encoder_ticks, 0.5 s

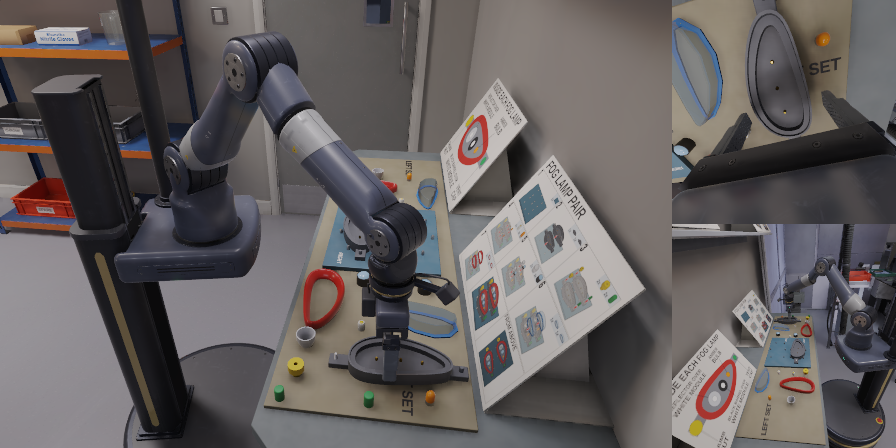R joints 49 52 65 0 62 -42, 427 -419 57, 1 0 -100, -12 -99 0, 104. Torso joints 542. Base. Camera 307 -953 625, 6 85 -52, 100 -7 -1
2605,2645,2787,2052,2756,1570,104,542,0,0,2048

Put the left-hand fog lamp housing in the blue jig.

2601,2651,2802,2052,2735,1573,104,542,0,0,2048
